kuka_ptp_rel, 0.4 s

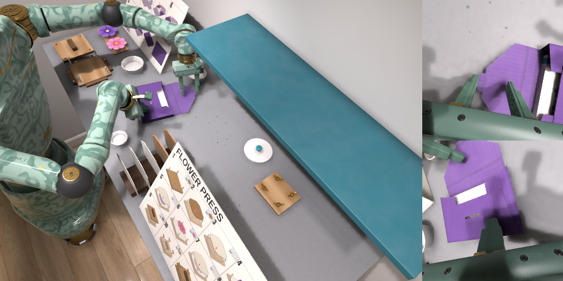R joints 94 16 -86 104 -141 79 54, 526 74 42, 31 43 -85, 30 -89 -34, 0. L joints 101 27 -88 54 -103 89 -75, 689 183 32, 7 -34 -94, -96 -29 3, 50. Torso joints 189. Base. Camera 729 -615 870, 4 55 -83, 100 -1 5

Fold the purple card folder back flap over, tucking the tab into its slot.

L: PTP_REL {A1 -0.47, A2 -2.11, A3 -0.69, A4 -5.78, A5 1.55, A6 2.95, A7 -5.25}
